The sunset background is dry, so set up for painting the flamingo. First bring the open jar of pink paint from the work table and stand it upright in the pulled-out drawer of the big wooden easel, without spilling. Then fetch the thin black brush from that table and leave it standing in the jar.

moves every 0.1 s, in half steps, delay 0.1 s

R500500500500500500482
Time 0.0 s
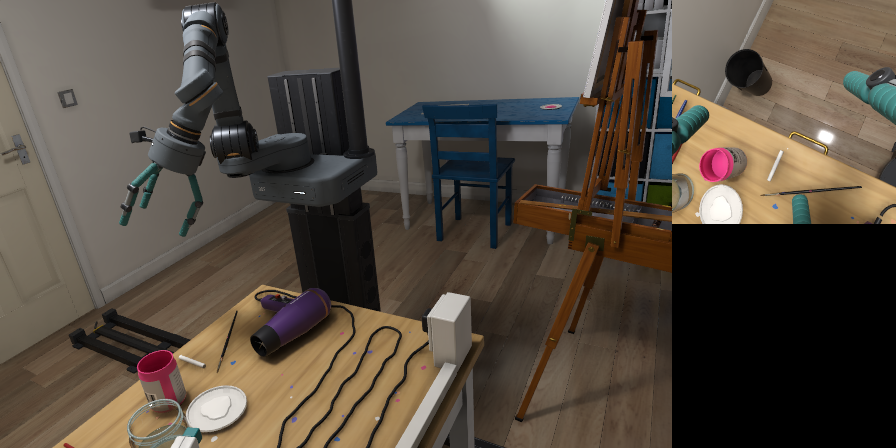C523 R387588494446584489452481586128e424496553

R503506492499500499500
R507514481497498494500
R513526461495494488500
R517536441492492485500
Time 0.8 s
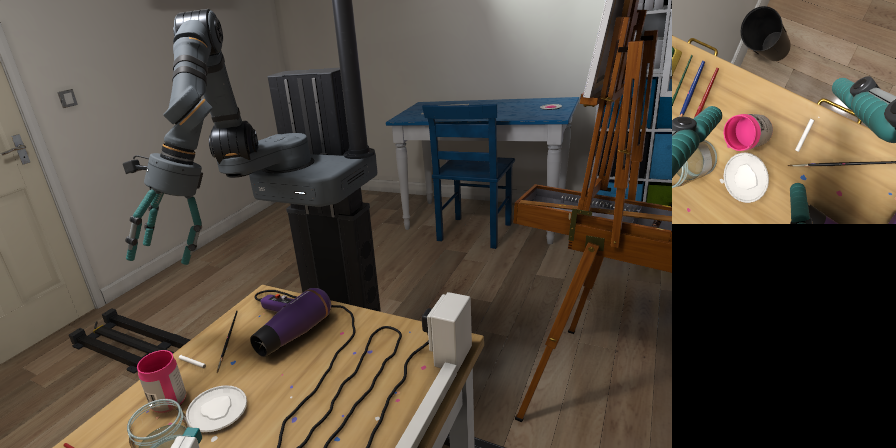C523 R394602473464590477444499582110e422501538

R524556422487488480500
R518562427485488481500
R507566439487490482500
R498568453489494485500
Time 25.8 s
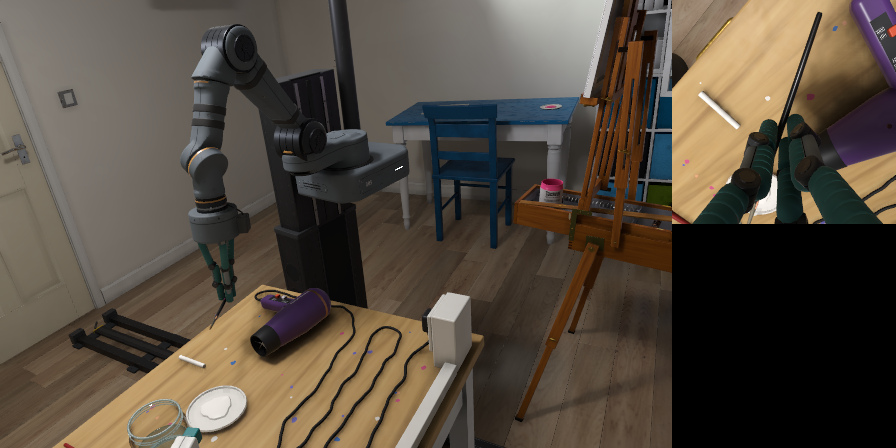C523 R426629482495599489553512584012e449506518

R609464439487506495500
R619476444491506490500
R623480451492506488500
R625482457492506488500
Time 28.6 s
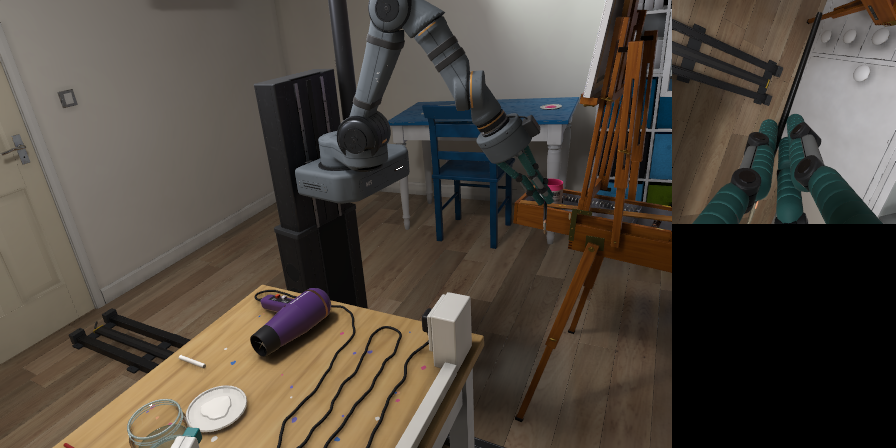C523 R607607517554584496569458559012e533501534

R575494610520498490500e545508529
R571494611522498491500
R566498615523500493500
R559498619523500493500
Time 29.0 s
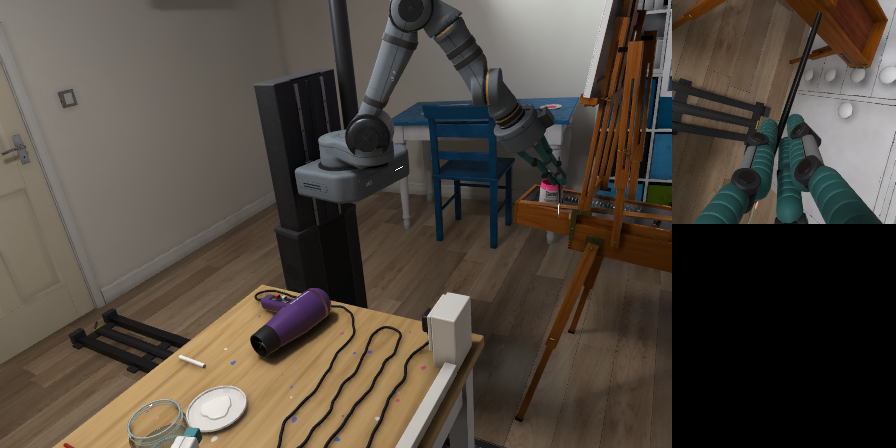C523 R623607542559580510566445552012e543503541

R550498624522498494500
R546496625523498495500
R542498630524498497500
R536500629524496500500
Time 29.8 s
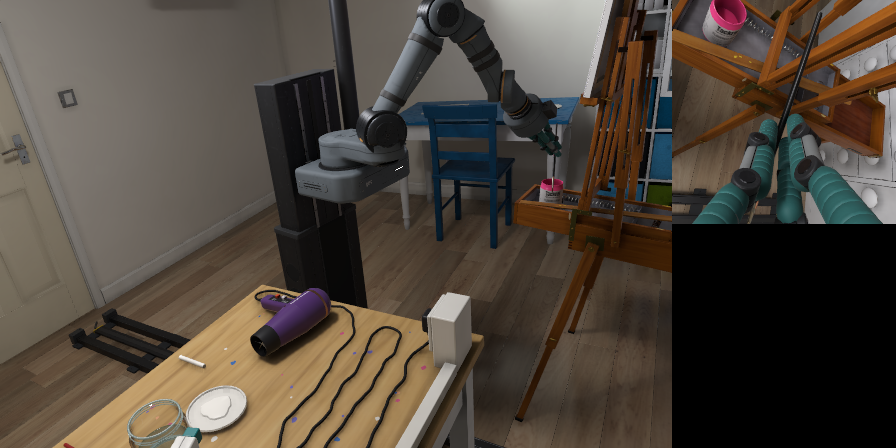C523 R640606597560570538563429531012e560510562

R505500633524496505500
R499502633524496505500
R508504631524496505500
R521506627525496504500
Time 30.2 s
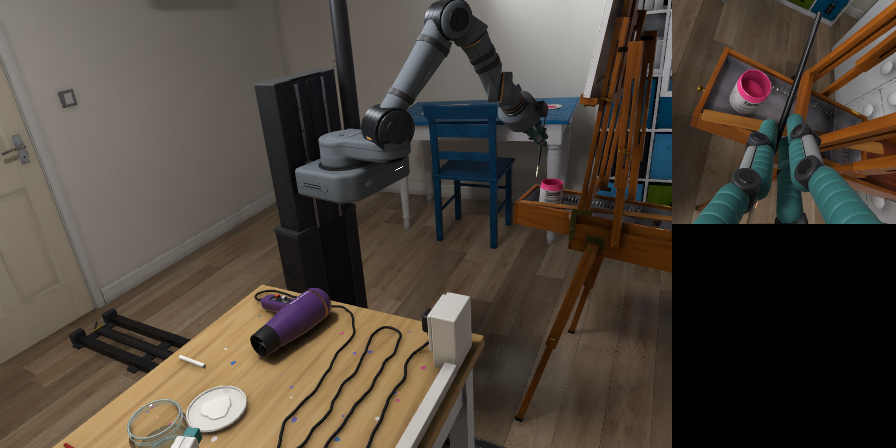C523 R641607627556565551566428519012e567514575

R543510610525496501500
R563510591526498496500
R580512571525500491500
R589514557522500488500
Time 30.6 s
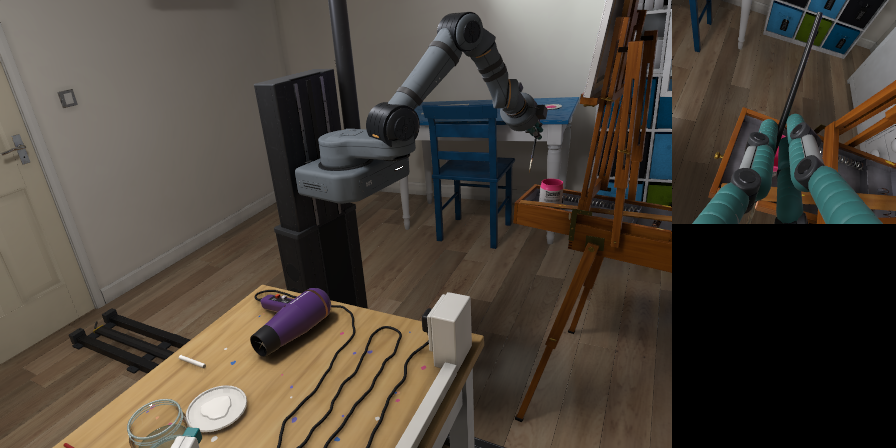C523 R651609650554555564566426507012e579526586

R590512546520502487500
R584512540519502488500
R565508527513502491500
R542506516509502495500
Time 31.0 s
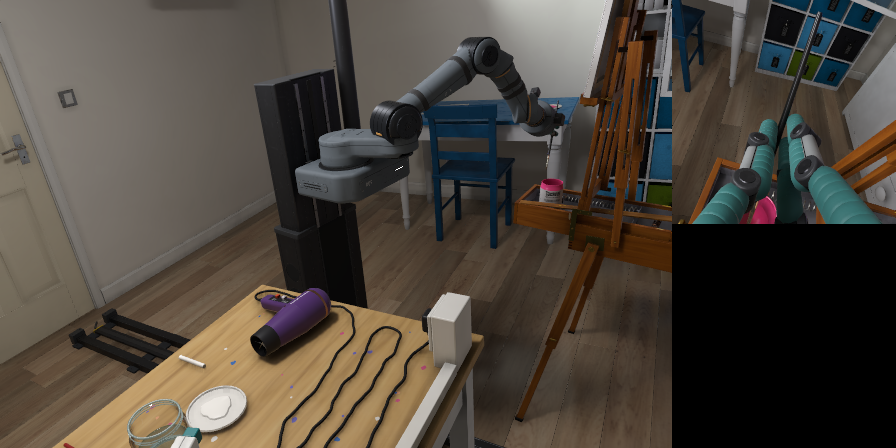C523 R669612661557541571561421496012e590542591

R521500505504502496500
hold
hold
hold
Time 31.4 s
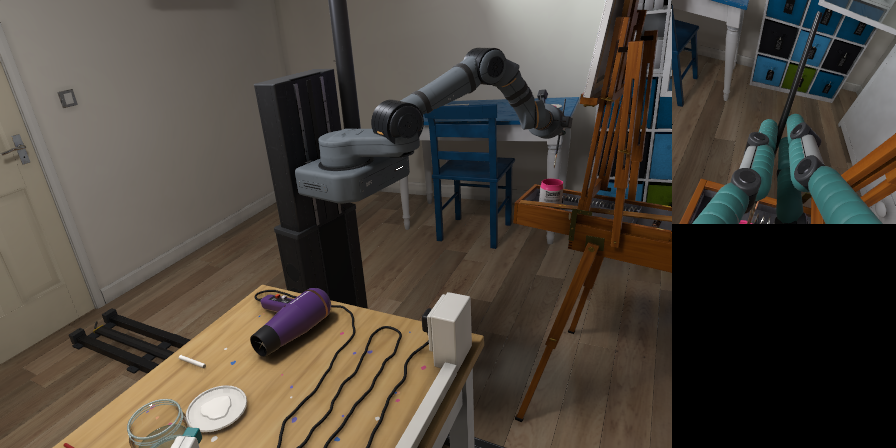C523 R673612663559537572559420493012e591544592

hold
hold
R499520499
R496540496
R493560495
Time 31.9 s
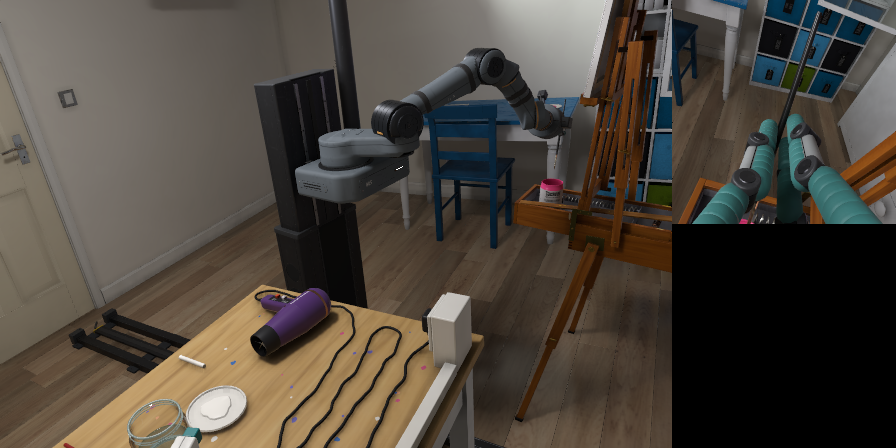C523 R673615662559538572559420494012e592547592

R492570494
R492562494
R492550494
R489544494
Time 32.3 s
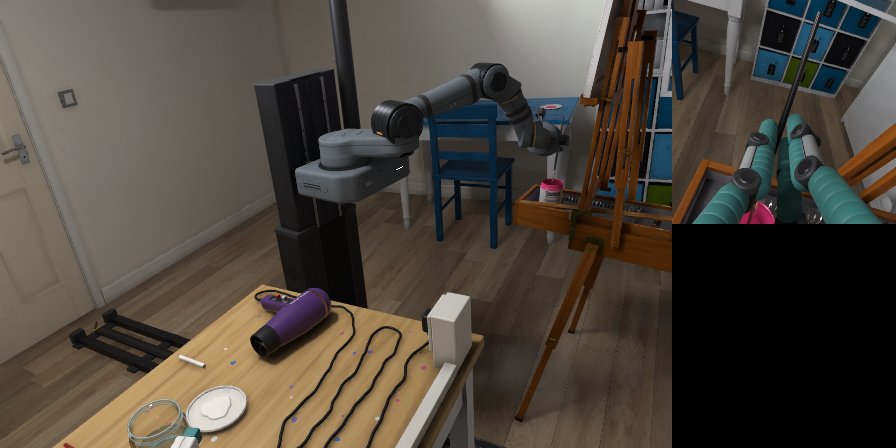C523 R671629661559537572559419493012e594557592

R489544494
R490544492
R492542491
R490540492
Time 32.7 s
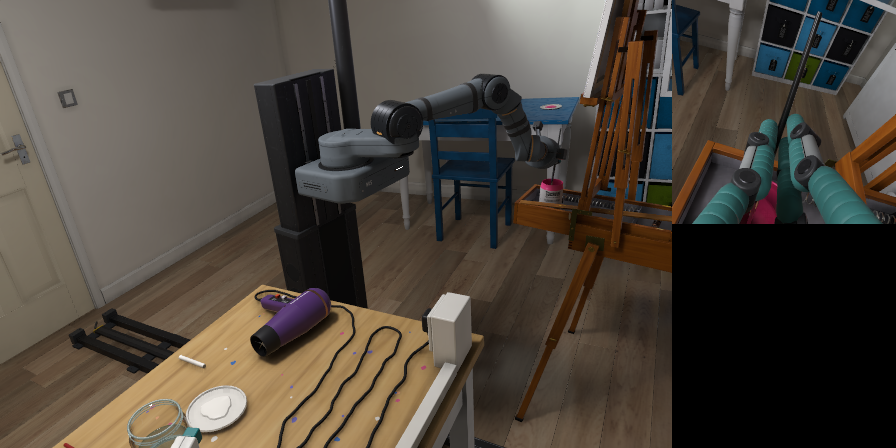C523 R669638660559537572559419494012e594564592

R493532495
R497518497
R499506499
hold
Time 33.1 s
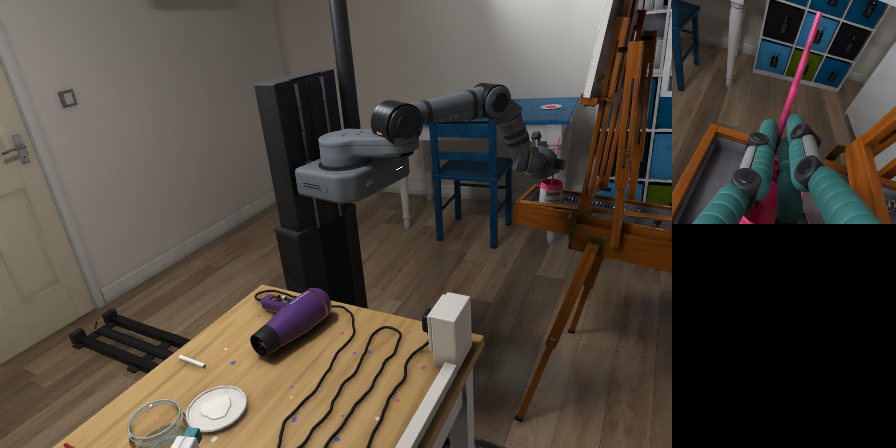C523 R668644659559537572559419493012e594568592

hold
R500500500500500500527
hold
hold
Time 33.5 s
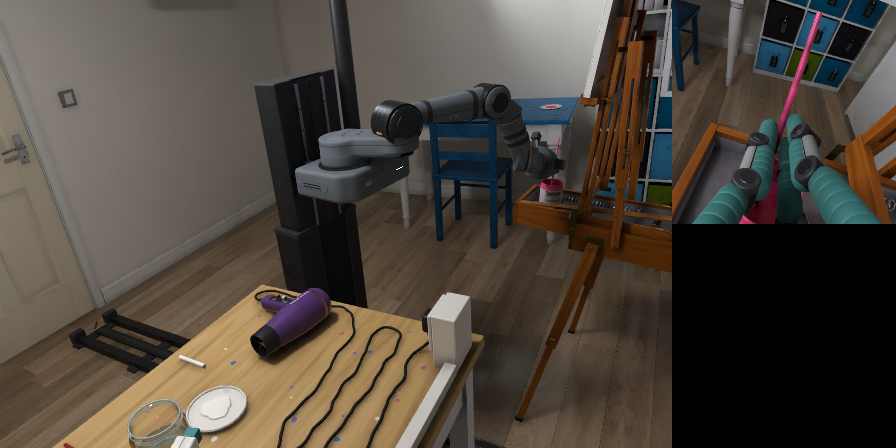C523 R668644659559537572559419494015e594568592

hold
hold
hold
hold
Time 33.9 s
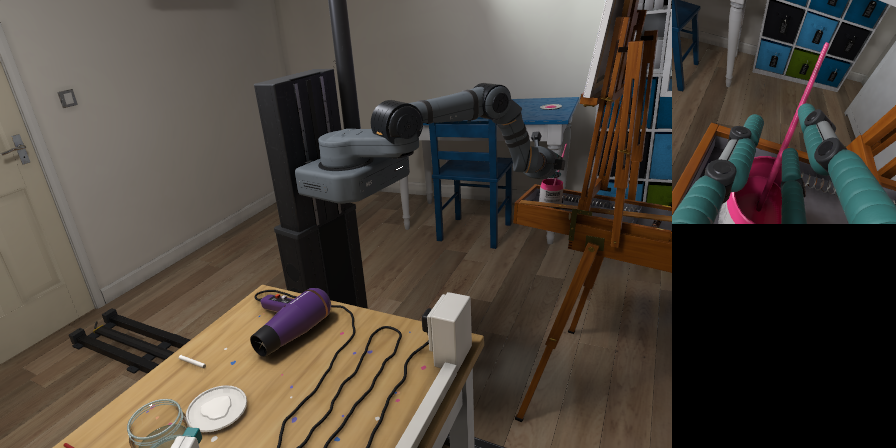C523 R668644659559537572559419494039e594568592

R493496493
R484490482
R470480467
R457470455501500501540
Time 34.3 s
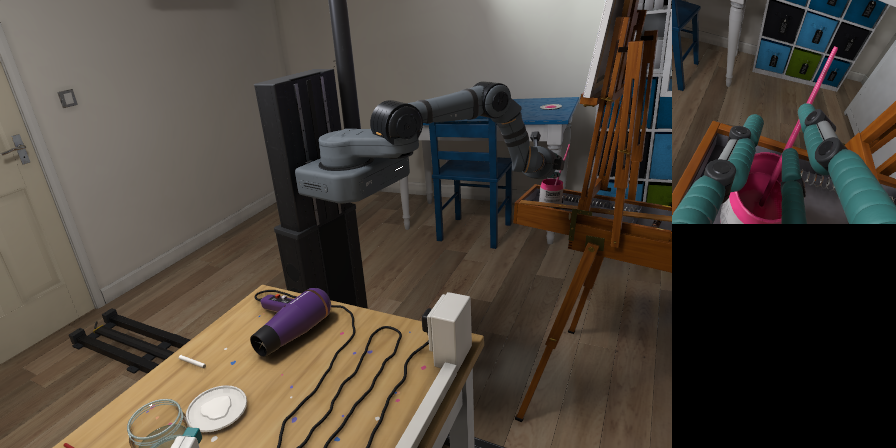C523 R666642656559537571559419494039e593564589

R447458453501500501540
R440448460500498500540
R438442470500498500540
R439440477501498501540
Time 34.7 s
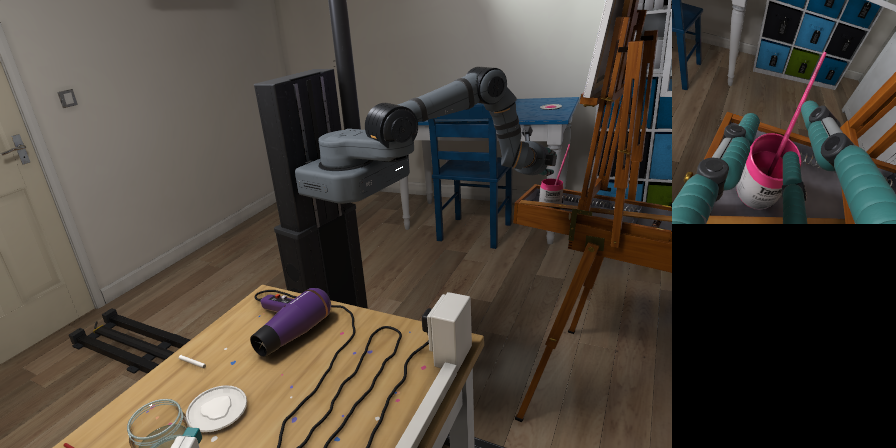C523 R654632646560538571559419493055e586550583

R450450486501498501540
R465466491501498499535
R482482495
R494494500
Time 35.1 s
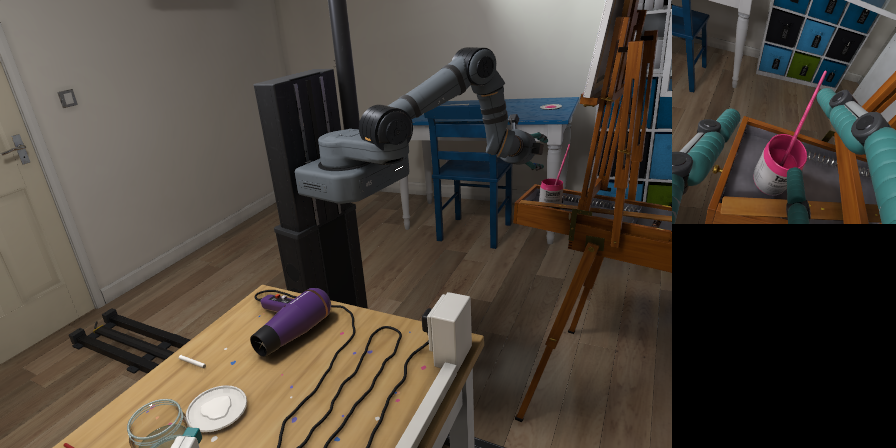C523 R644623643560537571559419493090e581541580

hold
hold
hold
hold
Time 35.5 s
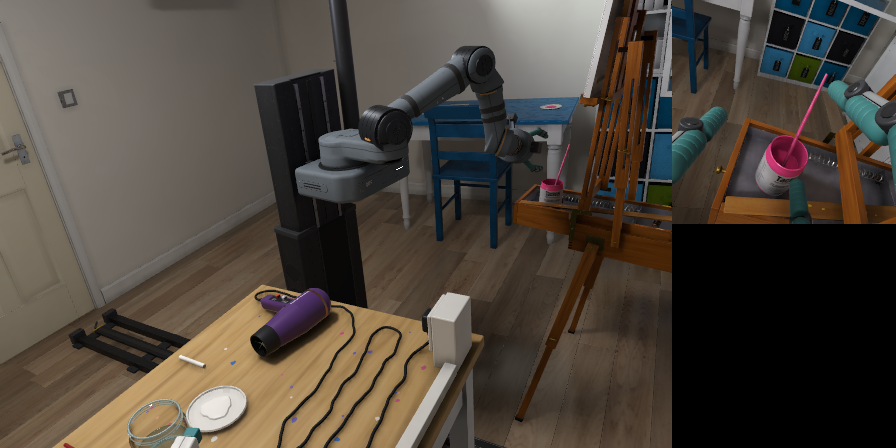C523 R644623643559537572559419493103e581541580

hold
hold
hold
hold
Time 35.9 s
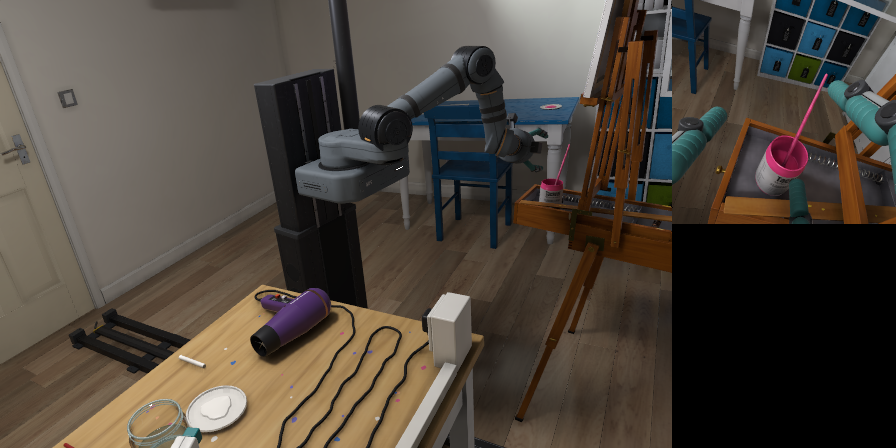C523 R644623643559537572559419493103e581541580

hold
hold
hold
hold
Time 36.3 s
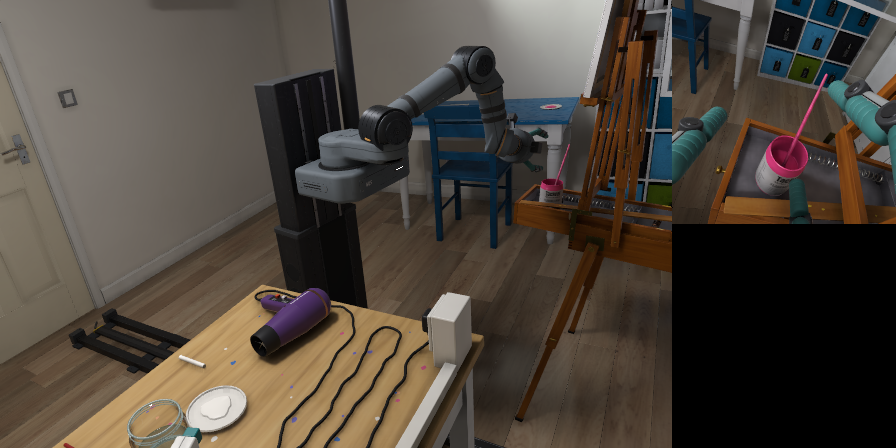C523 R644623643559537572559419493103e581541580

hold
hold
hold
hold
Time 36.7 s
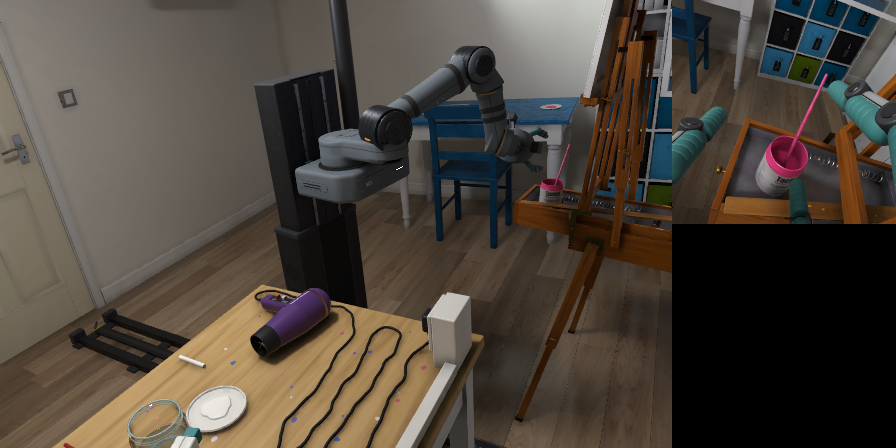C523 R644623643559537572559419493103e581541580

done
